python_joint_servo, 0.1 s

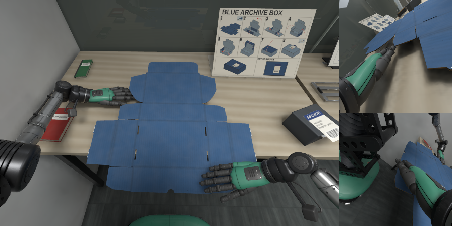R joints -23 45 0 121 78 -72 -77, 260 -210 724, 0 6 -100, 0 100 6, 29, tips 55 104 74, 27 143 97, 4 154 102, -17 145 97, -39 121 88. L joints 48 23 -17 37 87 -74 -95, 595 237 731, 11 -30 -95, -33 89 -32, 30, tips 56 -104 74, 27 -145 95, 4 -153 102, -17 -144 98, -40 -123 85. Torso joints 247. Base. Head 0 45. Camera 133 0 1292, 62 0 -79, 0 -100 0
right.servo_j([-0.401, 0.782, 0.004, 2.116, 1.353, -1.250, -1.353])
right.gripper.move(0.029)
right.move_thumb(0.055, 0.104, 0.074)
right.move_index(0.027, 0.143, 0.097)
right.move_middle(0.004, 0.154, 0.102)
right.move_ring(-0.017, 0.145, 0.097)
right.move_little(-0.039, 0.121, 0.088)
left.servo_j([0.846, 0.405, -0.290, 0.642, 1.510, -1.293, -1.651])
left.gripper.move(0.030)
left.move_thumb(0.056, -0.104, 0.074)
left.move_index(0.027, -0.145, 0.095)
left.move_middle(0.004, -0.153, 0.102)
left.move_ring(-0.017, -0.144, 0.098)
left.move_little(-0.040, -0.123, 0.085)
torso.move(0.247)
base.move(0.000, 0.000, 0.000)
head.move(0.000, 0.784)

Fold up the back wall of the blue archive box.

right.servo_j([-0.396, 0.782, -0.003, 2.115, 1.345, -1.251, -1.345])
right.move_thumb(0.056, 0.103, 0.075)
right.move_middle(0.005, 0.154, 0.102)
right.move_ring(-0.018, 0.144, 0.099)
right.move_little(-0.039, 0.123, 0.085)
left.servo_j([0.849, 0.335, -0.294, 0.631, 1.503, -1.251, -1.647])
left.move_ring(-0.017, -0.145, 0.098)
left.move_little(-0.040, -0.123, 0.084)
head.move(0.003, 0.783)
